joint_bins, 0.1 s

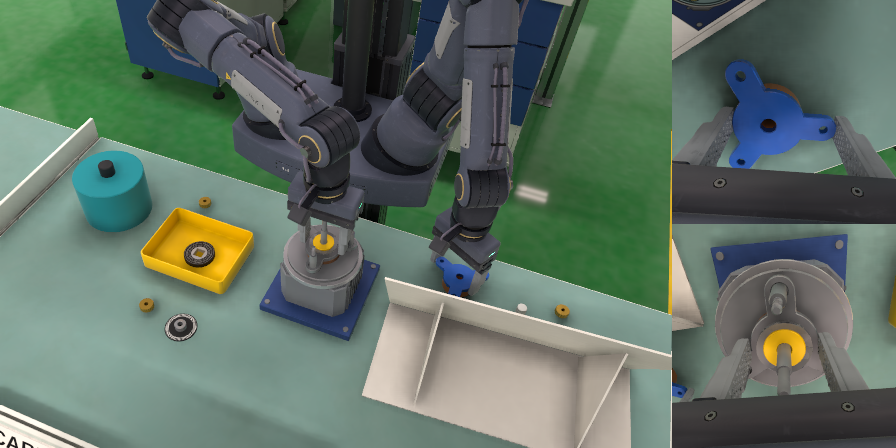R joints -20 57 40 75 -46 80 68, 442 113 139, 0 0 -100, 0 -100 0, 58. L joints -23 23 -53 125 2 31 -57, 328 333 27, 0 0 -100, -50 -87 0, 85. Torso joints 478. Base. Camera 1066 334 916, -64 -21 -74, -36 93 4

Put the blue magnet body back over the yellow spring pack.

127 126 129 125 130 132 127 134 124 125 125 128 125 131 131 175 128 128 128 128
